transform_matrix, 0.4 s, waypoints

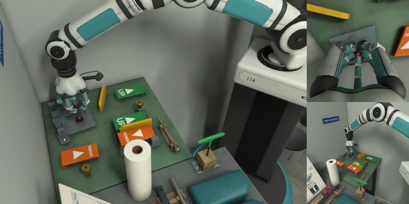R 477 -556 70, 0 1 -100, 99 -17 0, 17, tips 0 -16 145, 15 -5 144, 10 13 145, -9 14 145, -16 -5 145. Base. Camera 918 59 754, -61 -40 -69, -54 84 0
matrix: 0.170 0.986 0.000 0.477 0.986 -0.170 0.006 -0.556 0.006 -0.001 -1.000 0.070; gripper: 0.017; thumb: 0.000 -0.016 0.145; index: 0.015 -0.005 0.144; middle: 0.010 0.013 0.145; ring: -0.009 0.014 0.145; little: -0.016 -0.005 0.145
base: 0.000 0.000 0.000

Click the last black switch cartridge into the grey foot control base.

matrix: 0.309 0.951 -0.003 0.455 0.951 -0.309 0.000 -0.598 -0.001 -0.003 -1.000 0.049; gripper: 0.022; thumb: 0.000 0.012 0.124; index: -0.019 0.006 0.114; middle: -0.015 -0.019 0.110; ring: 0.012 -0.018 0.113; little: 0.022 0.007 0.111
